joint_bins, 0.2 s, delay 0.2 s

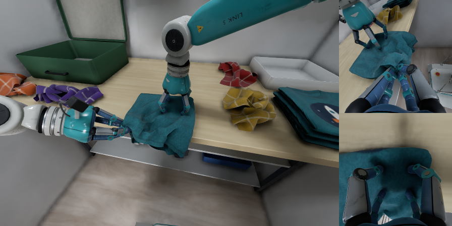R joints 83 8 -98 59 -91 60 28, 497 18 826, 10 4 -99, -76 -65 -10, 72, tips 0 -43 123, 42 0 123, 0 43 123, -42 0 123. L joints 2 43 -31 114 -105 36 -116, 368 145 844, 38 -80 -47, -78 -55 30, 1, tips 0 10 125, 5 0 128, 0 -5 127, -8 0 125. Torso joints 492. Base. Head 5 42. Camera 160 7 1092, 74 7 -67, 9 -100 0

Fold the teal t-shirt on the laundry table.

128 128 128 128 128 128 128 146 128 128 128 128 128 128 128 128 128 128 128 128 129 127 127 125 129 127 125 0 128 128 128 128 128 128 128 128 128 128 128 128 128 128 128 128 128 128
